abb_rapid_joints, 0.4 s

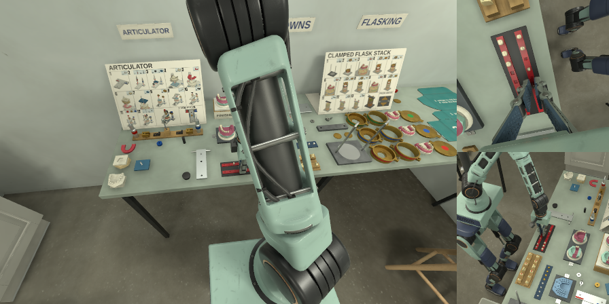R joints -30 33 -30 128 36 28 61, 405 24 30, 1 1 -100, -100 0 -1, 10. Torso joints 395. Base. Camera -5 127 674, 61 -7 -79, -11 -99 0
MoveAbsJ [-29.5,32.6,-29.9,127.8,36.4,27.6,60.5], vmax, fine, tool0;
g_MoveTo 10.2;
Set_torso [394.8];
Set_base [0.0,0.0,0.0];

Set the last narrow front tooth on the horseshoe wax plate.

MoveAbsJ [-29.2,32.8,-29.4,127.9,36.8,27.1,60.2], vmax, fine, tool0;
g_MoveTo 7.1;
Set_base [-0.1,-0.2,0.0];
